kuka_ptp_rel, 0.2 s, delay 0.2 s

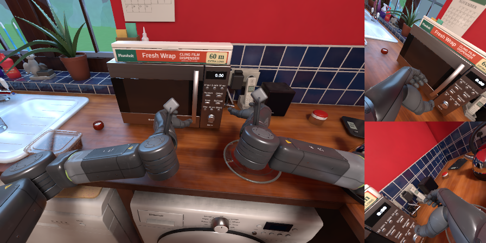R joints 77 45 -74 128 4 -105 163, 541 -200 1117, 92 27 -27, 28 -96 0, 64, tips 15 7 125, 21 86 125, 4 86 125, -12 87 122, -28 89 109. L joints 73 24 -74 123 3 -97 153, 520 2 1093, 71 -61 -35, -65 -76 0, 48, tips 15 -15 124, 21 -79 125, 4 -79 125, -12 -79 122, -28 -81 109. Torso joints 286. Base. Head 0 34. Camera 104 -1 1391, 80 0 -60, 0 -100 0

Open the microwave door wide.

R: PTP_REL {A1 -0.04, A2 0.02, A3 -0.03, A4 0.08, A5 -0.06, A6 -0.05, A7 0.04}
R: GRIP(63.3)
L: PTP_REL {A1 1.20, A2 -2.45, A3 0.03, A4 -7.91, A5 0.53, A6 5.21, A7 -0.70}
L: GRIP(48.1)
